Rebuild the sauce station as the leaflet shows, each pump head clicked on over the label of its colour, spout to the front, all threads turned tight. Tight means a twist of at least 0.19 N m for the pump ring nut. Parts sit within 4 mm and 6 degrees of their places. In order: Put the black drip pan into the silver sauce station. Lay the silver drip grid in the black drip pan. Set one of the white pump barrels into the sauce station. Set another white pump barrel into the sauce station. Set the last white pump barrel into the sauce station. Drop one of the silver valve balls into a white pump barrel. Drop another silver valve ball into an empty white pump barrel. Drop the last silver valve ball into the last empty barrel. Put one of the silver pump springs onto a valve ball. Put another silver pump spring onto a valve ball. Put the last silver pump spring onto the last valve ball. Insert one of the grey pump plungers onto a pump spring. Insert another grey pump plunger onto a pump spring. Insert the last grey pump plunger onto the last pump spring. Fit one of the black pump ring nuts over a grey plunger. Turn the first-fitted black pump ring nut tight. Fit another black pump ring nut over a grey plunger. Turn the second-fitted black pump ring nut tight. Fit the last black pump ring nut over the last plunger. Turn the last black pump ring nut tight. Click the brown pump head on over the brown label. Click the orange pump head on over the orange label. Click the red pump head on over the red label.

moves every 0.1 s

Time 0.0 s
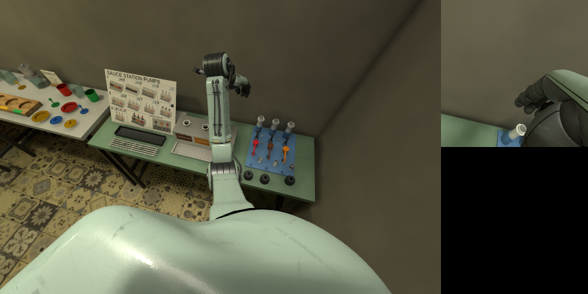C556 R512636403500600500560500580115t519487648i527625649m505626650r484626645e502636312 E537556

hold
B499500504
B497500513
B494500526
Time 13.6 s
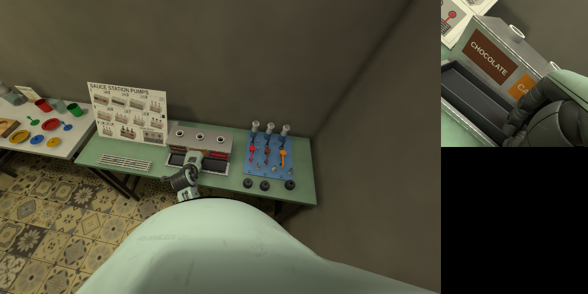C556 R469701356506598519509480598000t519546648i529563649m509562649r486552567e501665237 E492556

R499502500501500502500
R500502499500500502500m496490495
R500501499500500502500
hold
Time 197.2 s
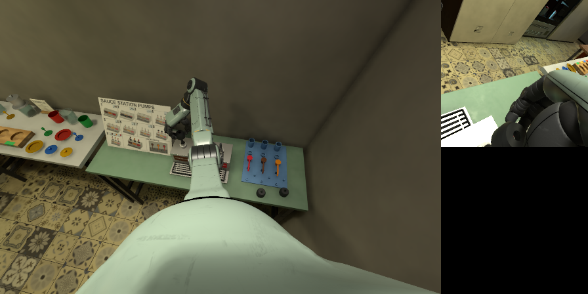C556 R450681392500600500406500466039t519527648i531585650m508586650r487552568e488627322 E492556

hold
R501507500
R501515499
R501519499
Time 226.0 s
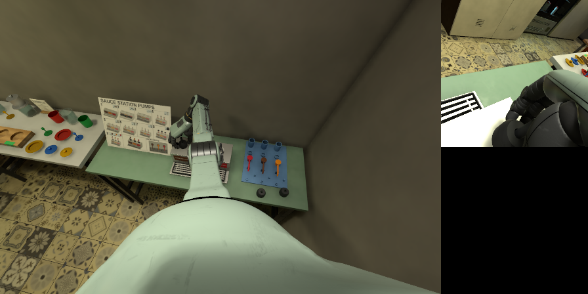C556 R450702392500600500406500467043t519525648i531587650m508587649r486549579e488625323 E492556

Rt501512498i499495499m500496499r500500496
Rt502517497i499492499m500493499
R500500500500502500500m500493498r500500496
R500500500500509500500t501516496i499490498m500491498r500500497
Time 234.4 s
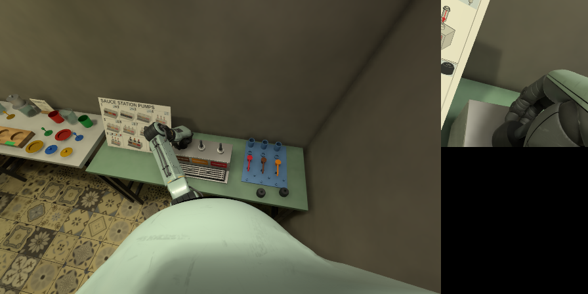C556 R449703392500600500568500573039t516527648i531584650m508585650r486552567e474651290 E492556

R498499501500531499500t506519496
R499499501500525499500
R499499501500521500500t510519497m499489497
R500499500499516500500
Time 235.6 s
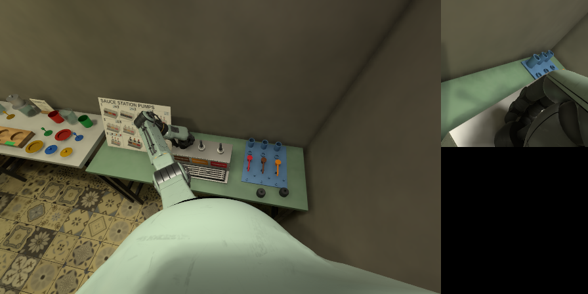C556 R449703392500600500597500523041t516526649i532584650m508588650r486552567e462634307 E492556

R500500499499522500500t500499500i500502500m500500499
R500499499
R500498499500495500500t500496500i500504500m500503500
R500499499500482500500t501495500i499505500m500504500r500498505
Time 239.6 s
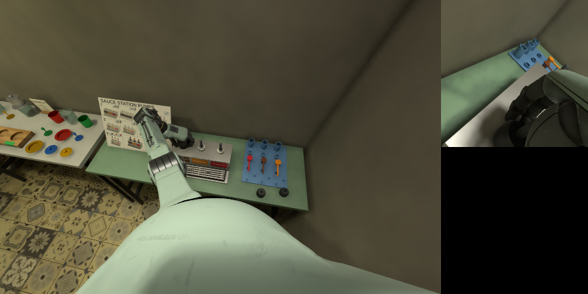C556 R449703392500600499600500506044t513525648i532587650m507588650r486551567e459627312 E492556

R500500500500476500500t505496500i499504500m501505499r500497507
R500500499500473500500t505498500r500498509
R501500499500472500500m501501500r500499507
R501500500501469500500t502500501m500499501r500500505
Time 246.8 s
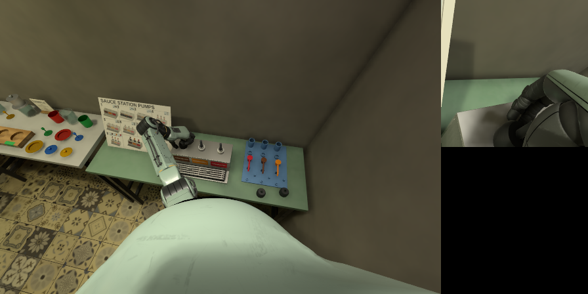C556 R449703391500600499582501557051t520521649i530592650m508591649r486548580e467643298 E492556

R501500499501466500500t500501500i500499500m500499500
R500500500501479500500t500505500i500495500m500496500
R500500500t500509500i500492500m500492500
Rt500505500i500495500m500494500
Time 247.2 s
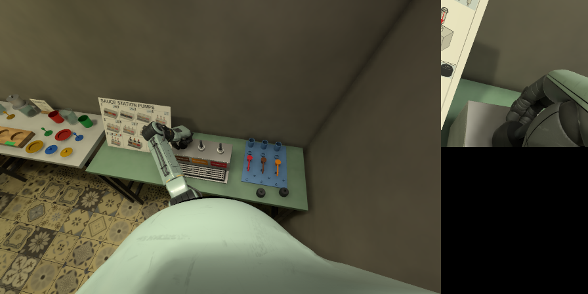C556 R449703392500600500565500576041t520526649i530587650m508587650r486548580e473650290 E492556

Rt500504500i500499500m500501500
Rt501508498i500497499m500497499r500500498
Rt502518495i499492498m499492497r500500496
Rt502526493i499487497m499487496
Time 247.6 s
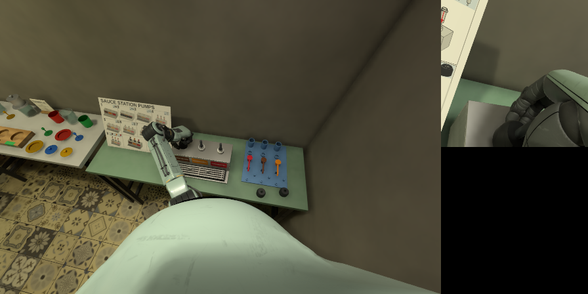C556 R449703391500600500566500576039t520528648i531586650m508586649r486548577e473650290 E492556

R500500500500501500500r500500496
R500500500500509501500i499487498m500487497r500500497
R500500501500519501500r500500497
R500500500500525500500t504524493i498487497r500501497
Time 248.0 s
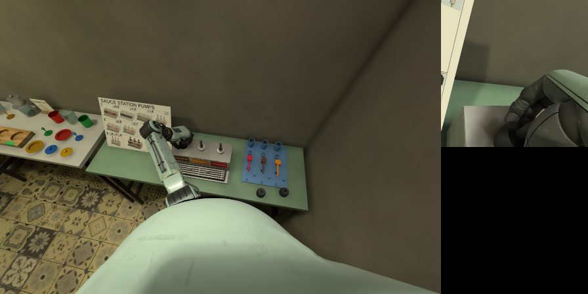C556 R448703392499600500578500562038t514528648i532584650m509587650r486549574e471648293 E492556

R500500499499527499500t508525493i498489497r500501497
R501500499499526500500t512524494r500501497
R502500498499524500500t517524494m498485495r500501497
R502500496499521500500
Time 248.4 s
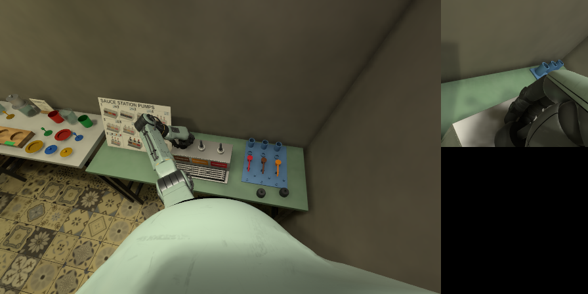C556 R449703392500600501595500531037t512529647i532583649m509587650r486550570e464639303 E492556

R501500498499516500500t516524494i497491498r500501498
R501500499499510500500
Rt518524494i496490497r500501498
hold
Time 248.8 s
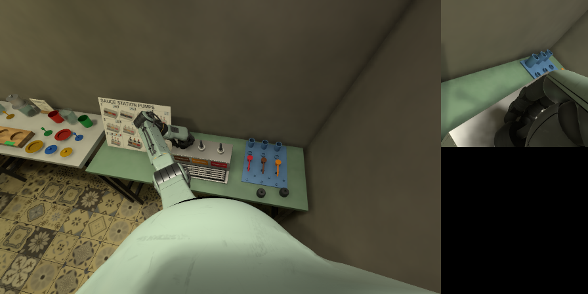C556 R449703392500600500598500521037t512529647i533583649m508587650r486551568e462634306 E492556

Rt519524494
R500499499500500500500
Rt520525494i496489498
hold
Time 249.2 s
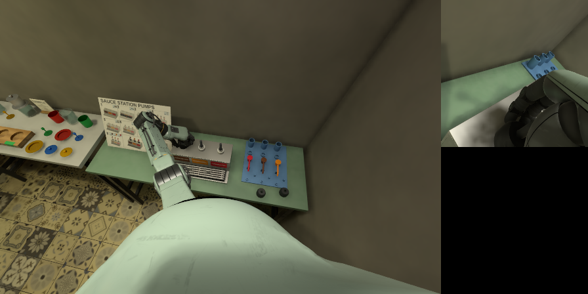C556 R448703392500600500597500524037t515529648i532583649m508587650r486551567e462635306 E492556

hold
R500500500500500500500
hold
hold
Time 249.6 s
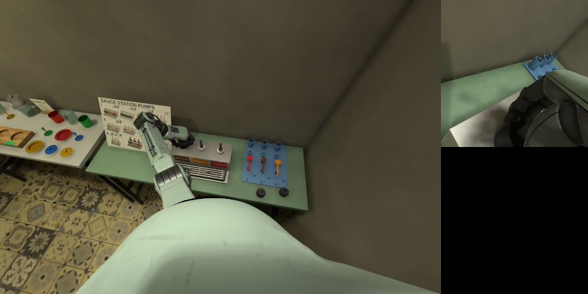C556 R448703392500600501597500526037t516529648i532583650m508587650r486551567e462636306 E492556

hold
Rt513524494
Rt508511498i498495499m500493498
Rt501500500i500501500m500499500
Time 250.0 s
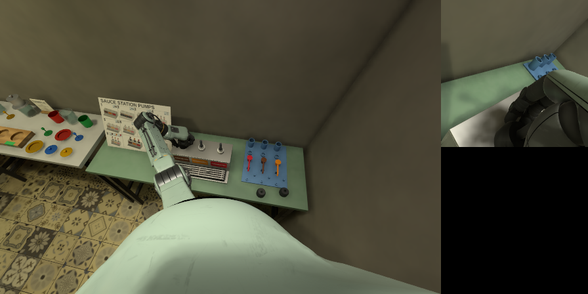C556 R448703392500600501597500526038t515528648i532584650m508587650r486551567e462636306 E492556

Rt501499500m500501500
Ri500501500
Rt501500500i500501500m500501500
Rt501499500i500501500m500501500
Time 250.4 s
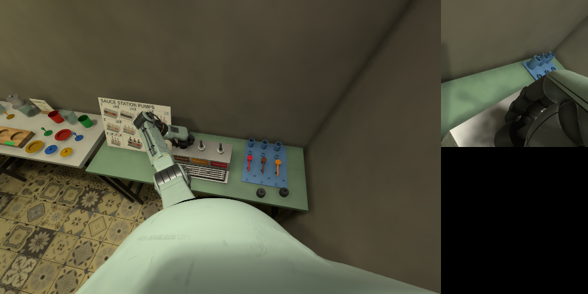C556 R448703392500600501597500524042t515526648i532586650m508589650r486551567e462635306 E492556

Rt501494500i500506500m500505500r500499501
Rt503491500i499508500m500507500r500498506
Rt503493501m500505500r500499507
Rt503497501i499502500m500501500r500500508
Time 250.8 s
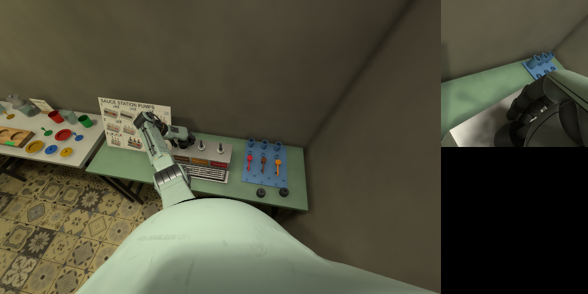C556 R448703392500600500597500524057t518518649i531593650m508596650r486550573e462635306 E492556

Rt502500500m500498500r500499507
Rt501501500m500497500
Rr500499503
hold
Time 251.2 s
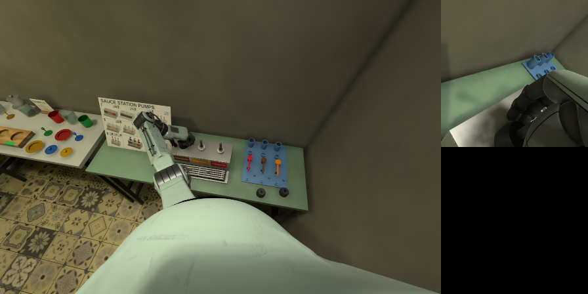C556 R448703392500600500597500524055t519519649i531593650m508593650r486549579e462635306 E492556

hold
R500491499500504500500t500499500i500501500m500501500
R501481498
R501470499499498500500
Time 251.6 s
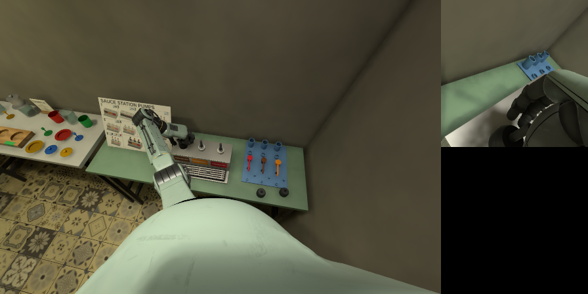C556 R449697391500600500598500521056t519519649i531593650m508593650r486549579e462635306 E492556

R502464499499494500500t500499500i500501500m500502500
R505463497499492500500t500497500i500503500m500503500
R511468494499490500500
R520482489500488500500
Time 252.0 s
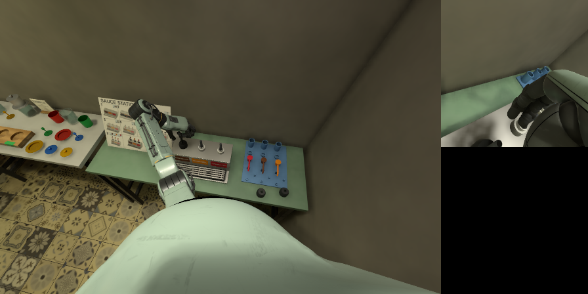C556 R452682390499600500594501534061t519516649i531596650m508596650r486549579e465639303 E492556

R528495485500486499500
R535501481500484499500
R539501479500483500500
R540501478499482500500
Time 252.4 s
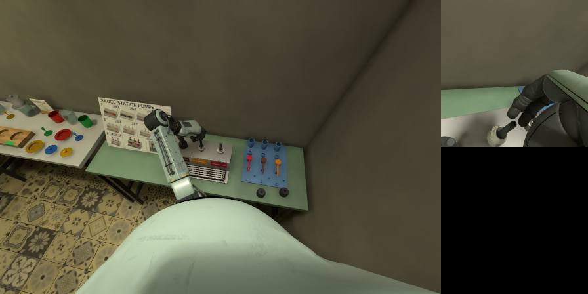C556 R467682381499600500582501557061t519516649i531596650m508596650r486549579e477652289 E492556

R540501478500481499500
R540501478500481499500
R540501478500482500500
R540501479500482500500
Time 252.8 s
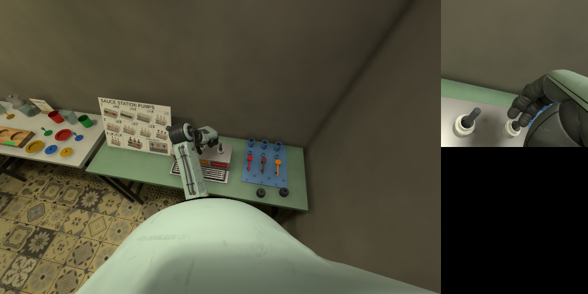C556 R485682372500600500563501578061t519516649i531596650m508596650r486549579e489660273 E492556

R540501478500482499500
R540502478500482500500
R540503479500482500500
R539505479500482499500
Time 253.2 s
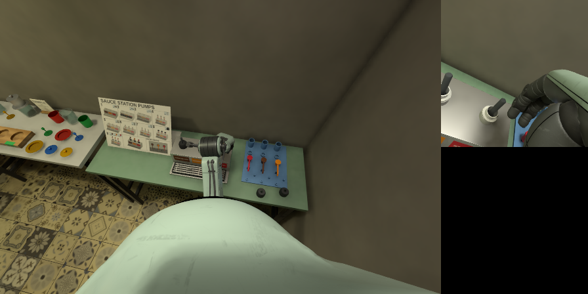C556 R503683362500600500538500592061t519516649i531596650m508596650r486549579e497664258 E492556

R537508479500482499500
R537512480500482500500
R537516480500483500500
R537520480500484499500
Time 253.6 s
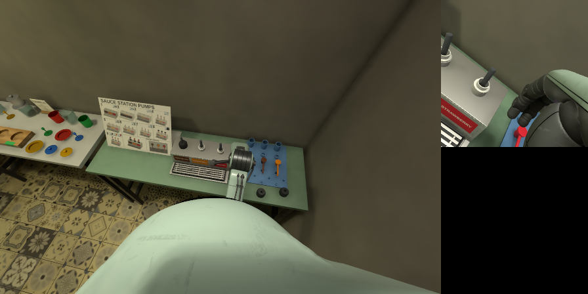C556 R517688354500600500515500599061t519516649i531596650m508596650r486549579e499665247 E492556

R538525480500484499500
R538529479499483500500
R537530480499483500500
R536531481500483499500
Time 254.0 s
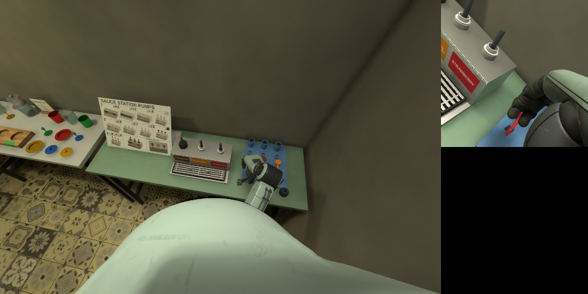C556 R536702344500600500485500599061t519516649i531596650m508596650r486549579e499665245 E492556

R536531480500483499500
R535531480500484499500
R534529482499485499500
R530525484499486499500
